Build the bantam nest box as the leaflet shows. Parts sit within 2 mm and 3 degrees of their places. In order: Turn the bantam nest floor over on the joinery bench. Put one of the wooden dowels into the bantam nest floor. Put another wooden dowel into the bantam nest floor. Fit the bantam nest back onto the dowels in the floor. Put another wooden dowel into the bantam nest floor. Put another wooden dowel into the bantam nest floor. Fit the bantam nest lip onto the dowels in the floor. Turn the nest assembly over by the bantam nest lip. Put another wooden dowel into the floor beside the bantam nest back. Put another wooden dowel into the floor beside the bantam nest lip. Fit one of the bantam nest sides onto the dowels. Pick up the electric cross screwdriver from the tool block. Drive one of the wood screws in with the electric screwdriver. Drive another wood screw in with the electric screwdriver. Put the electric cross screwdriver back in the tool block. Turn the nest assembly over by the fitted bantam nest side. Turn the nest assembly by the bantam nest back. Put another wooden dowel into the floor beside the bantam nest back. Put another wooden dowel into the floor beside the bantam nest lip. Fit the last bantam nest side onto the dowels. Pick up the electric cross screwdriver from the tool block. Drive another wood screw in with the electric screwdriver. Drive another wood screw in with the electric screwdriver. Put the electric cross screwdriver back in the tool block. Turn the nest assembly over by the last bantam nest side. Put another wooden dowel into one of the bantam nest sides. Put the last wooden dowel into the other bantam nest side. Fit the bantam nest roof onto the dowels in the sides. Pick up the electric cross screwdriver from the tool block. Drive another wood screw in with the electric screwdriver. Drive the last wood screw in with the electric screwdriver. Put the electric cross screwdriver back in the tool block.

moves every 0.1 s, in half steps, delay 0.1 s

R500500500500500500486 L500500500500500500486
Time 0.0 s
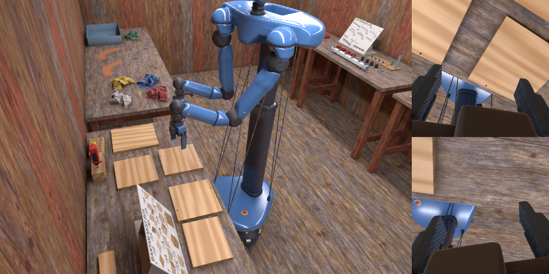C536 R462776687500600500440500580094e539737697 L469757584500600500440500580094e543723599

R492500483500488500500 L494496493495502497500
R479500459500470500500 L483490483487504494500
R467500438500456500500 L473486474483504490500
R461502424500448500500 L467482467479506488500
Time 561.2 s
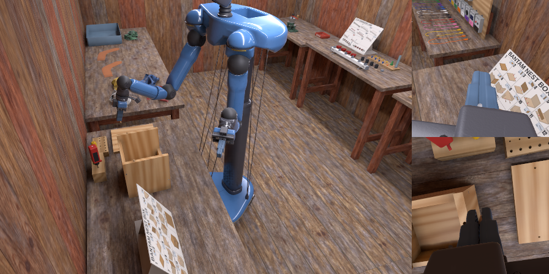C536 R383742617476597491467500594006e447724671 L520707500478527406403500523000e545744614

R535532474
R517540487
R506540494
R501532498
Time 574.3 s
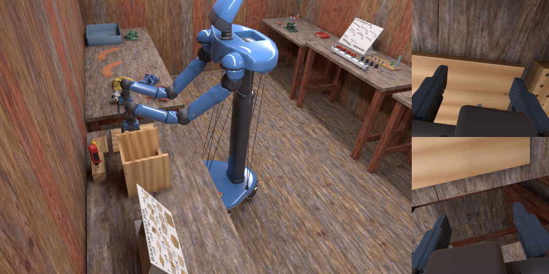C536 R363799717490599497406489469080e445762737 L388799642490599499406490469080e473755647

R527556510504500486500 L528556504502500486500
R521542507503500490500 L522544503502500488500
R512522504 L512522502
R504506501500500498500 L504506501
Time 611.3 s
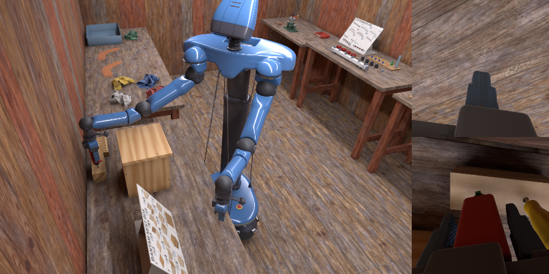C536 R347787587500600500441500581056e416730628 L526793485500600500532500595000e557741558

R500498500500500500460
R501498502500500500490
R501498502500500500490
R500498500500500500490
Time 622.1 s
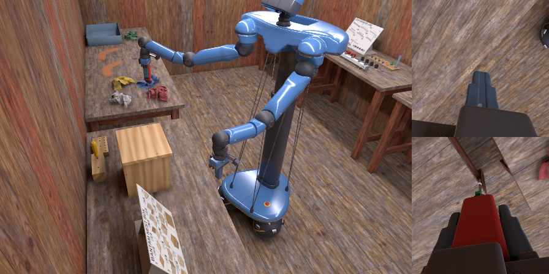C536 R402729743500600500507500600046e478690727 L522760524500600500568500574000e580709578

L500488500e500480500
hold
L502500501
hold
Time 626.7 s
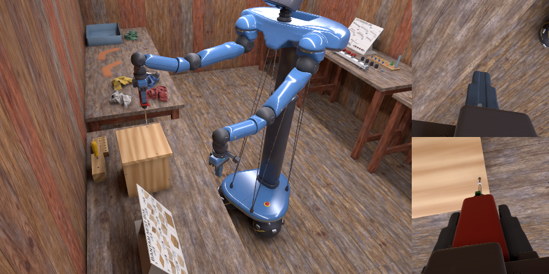C536 R419711622501600500466500594046e485671662 L522758524500600500568500574000e580706578

R502504501
R502506501
R502504501
R502500501
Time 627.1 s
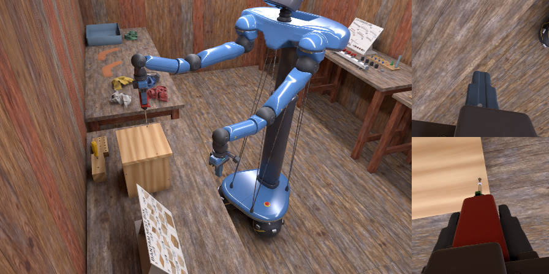C536 R419713622501600500466500594046e486672662 L522758524500600500568500574000e580706578

R502498501
hold
hold
hold
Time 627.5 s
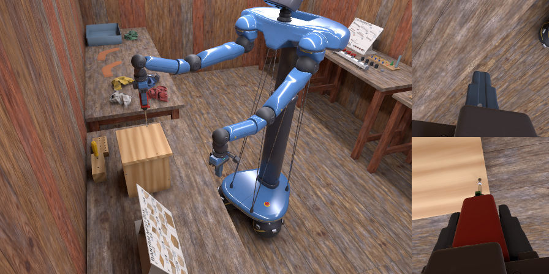C536 R419713622501600500466500594046e486673663 L522758524500600500568500574000e580706578

R502502501
R502508501
R502510501
R502510501
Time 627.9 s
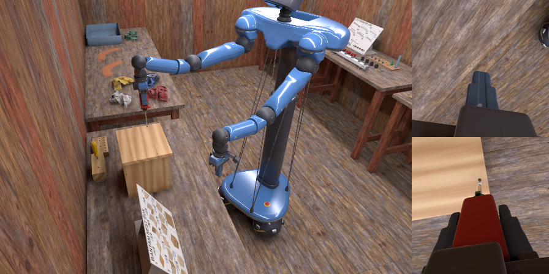C536 R419715622501600500466500594046e486673663 L522758524500600500568500574000e580706578

R502510501
R502508501
R502514501
R500520500
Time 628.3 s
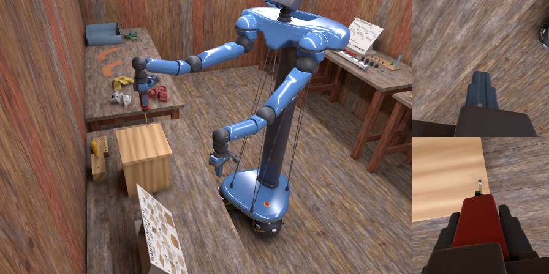C536 R419716622500600500466500594046e486675663 L522758524500600500568500574000e580706578

R500526500
R500532500
R498536499
R497538501
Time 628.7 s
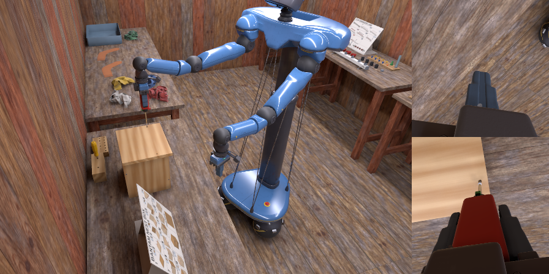C536 R419716622499600500465500594046e486675663 L523758524500600500568500574000e580706578

R497540501
R497542501
R498542499
R498544499
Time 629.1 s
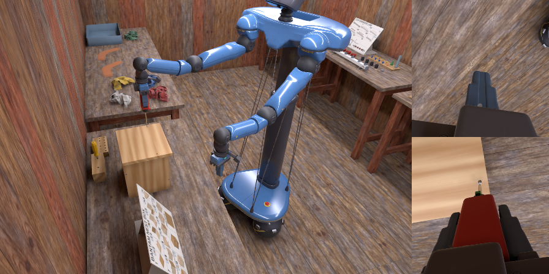C536 R419717622499600500465500594046e486675663 L523757524500600500568500574000e580706578

hold
R497544501
hold
R497544501
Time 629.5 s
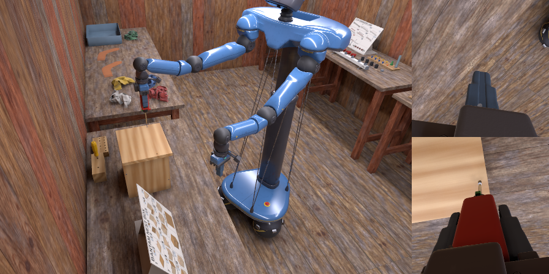C536 R420717622499600500465500594046e486675663 L523757524500600500568500574000e580706578

R498544499
R498544499
hold
R497544501
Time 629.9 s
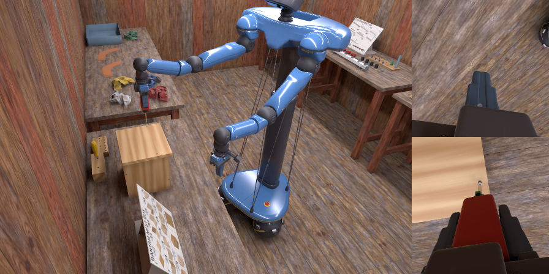C536 R420718622499600500465500594046e486676663 L523757524500600500568500574000e580706578

R497544501
hold
R498544499
R498544499
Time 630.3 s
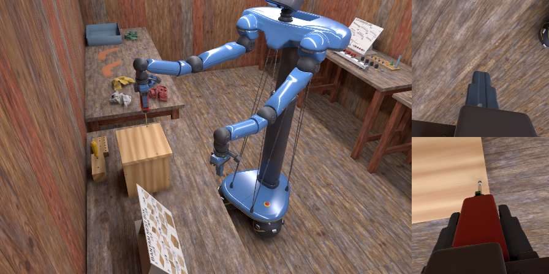C536 R420718622499600500465500594046e486676663 L523757524500600500568500574000e580706578

R498544499
R497544501
R497546501
hold
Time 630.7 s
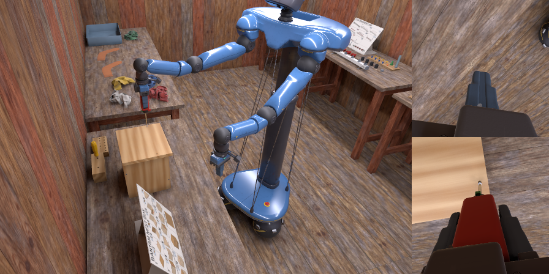C536 R420718622499600500465500594046e486676663 L523757524500600500568500574000e580706578

R498546499
hold
R497546501
R497546501
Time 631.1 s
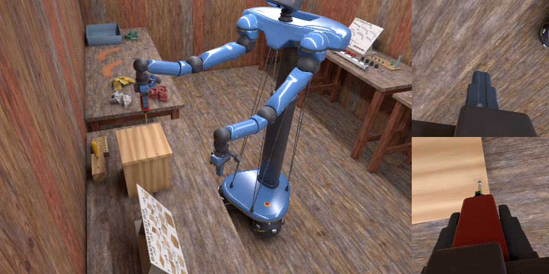C536 R420719622499600500465500594046e486676663 L523757524500600500568500574000e580706578

R497546501
R498546499
R498546499
hold
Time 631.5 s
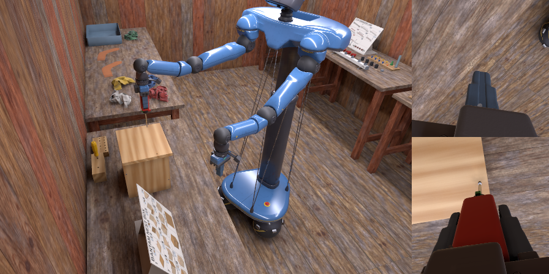C536 R420719622499600500465500594046e486676663 L523757524500600500568500574000e580706578

R497546501
R497546501
hold
R497546501
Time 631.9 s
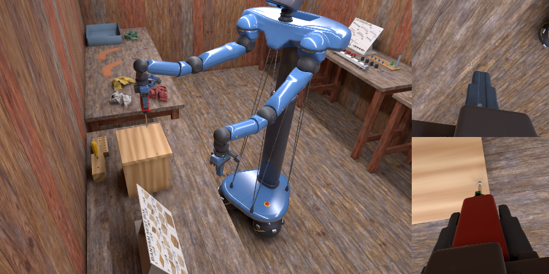C536 R420719622499600500464500593046e486677663 L523757524500600500568500574000e580706578

hold
R498546499
hold
hold
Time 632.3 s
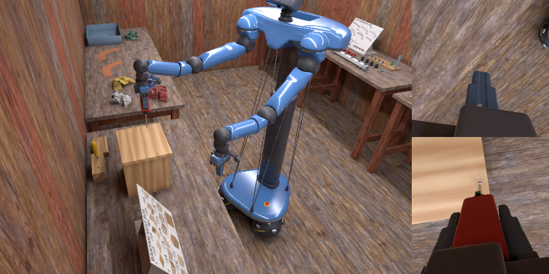C536 R420720622499600500464500593046e486677663 L523757524500600500568500574000e580706578

R497546501
hold
hold
hold
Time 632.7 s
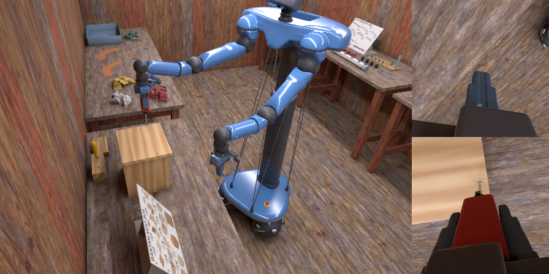C536 R420720622499600500464500593046e486677663 L523757524500600500568500574000e580706578

hold
hold
R498544499
hold
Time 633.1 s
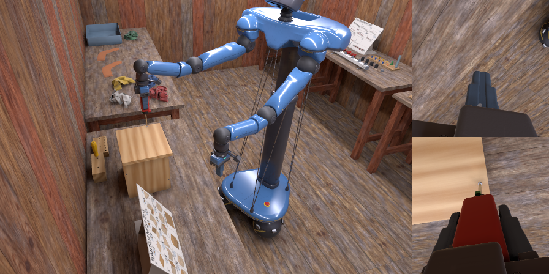C536 R419720622499600500464500593046e486677663 L523757524500600500568500574000e580706578

R497544501
R497544501
R497546501
hold
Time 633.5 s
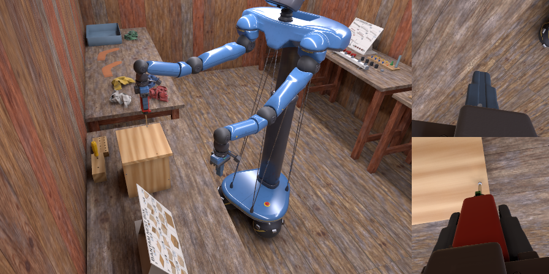C536 R420721622499600500464500593046e486677663 L523757524500600500568500574000e580706578

hold
hold
R498546499
hold
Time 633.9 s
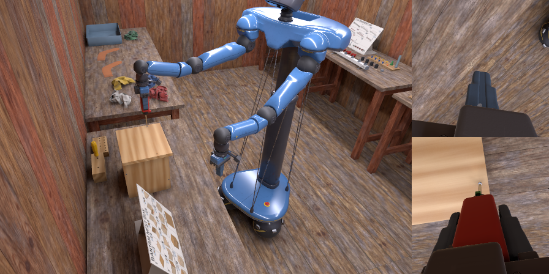C536 R419721622499600500464500593046e486677663 L523757524500600500568500574000e580706578

hold
R497546501
hold
hold
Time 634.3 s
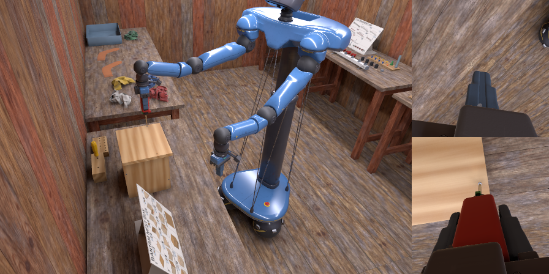C536 R420721622499600500464500593046e486677663 L523757524500600500568500574000e580706578

R497546501
hold
hold
R498546499
